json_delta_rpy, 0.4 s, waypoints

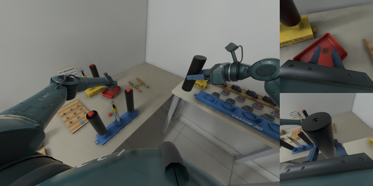R 542 -122 357, 46 73 -51, 84 -54 0, 49. L 676 440 48, 53 32 -79, 51 -86 -1, 36. Base. Head 15 43. Camera 110 21 600, 70 19 -69, 26 -97 0

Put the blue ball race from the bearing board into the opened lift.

{"right": {"position": {"x": -0.5, "y": -0.1, "z": 1.2}, "rotation": {"roll": 0.1, "pitch": -0.1, "yaw": 0.0}, "grip": 0.35}, "left": {"position": {"x": -35.2, "y": -15.7, "z": 28.1}, "rotation": {"roll": -3.3, "pitch": 6.3, "yaw": -3.0}}, "base": {"forward": -0.1, "left": 0.1, "turn_left": 0.0}, "head": {"pan": -0.1, "tilt": 0.0}}
